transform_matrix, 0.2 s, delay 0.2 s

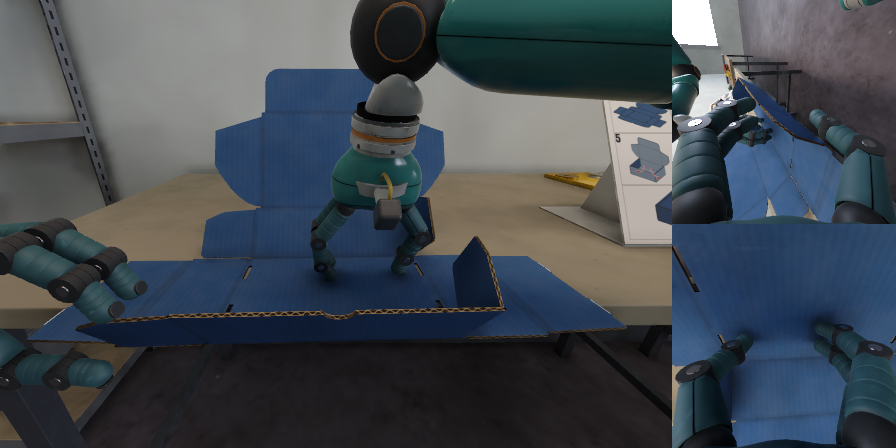R 488 -36 801, 21 5 -98, -5 100 4, 69, tips 0 -44 145, 12 42 146, -12 42 146. L 336 162 833, 1 -89 -45, 1 45 -89, 59, tips 0 38 145, 12 -38 146, -12 -37 146. Base. Head 0 22. Camera 191 0 974, 93 0 -37, 0 -100 0
right matrix: -0.977 -0.049 0.209 0.488 -0.040 0.998 0.051 -0.036 -0.211 0.042 -0.977 0.801; gripper: 0.069; thumb: 0.000 -0.044 0.145; index: 0.012 0.042 0.146; middle: -0.012 0.042 0.146
left matrix: -1.000 0.009 0.013 0.336 -0.007 0.453 -0.892 0.162 -0.014 -0.892 -0.453 0.833; gripper: 0.059; thumb: 0.000 0.038 0.145; index: 0.012 -0.038 0.146; middle: -0.012 -0.037 0.146
base: 0.000 0.000 0.000
head: -0.001 0.384

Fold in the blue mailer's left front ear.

right matrix: -0.978 -0.050 0.203 0.488 -0.040 0.998 0.056 -0.037 -0.205 0.046 -0.978 0.790; gripper: 0.070; index: 0.012 0.044 0.147; middle: -0.012 0.043 0.146
left matrix: -1.000 0.004 0.029 0.393 -0.024 0.454 -0.891 0.123 -0.017 -0.891 -0.454 0.856; gripper: 0.060; thumb: 0.000 0.039 0.146; index: 0.012 -0.038 0.147; middle: -0.012 -0.038 0.147
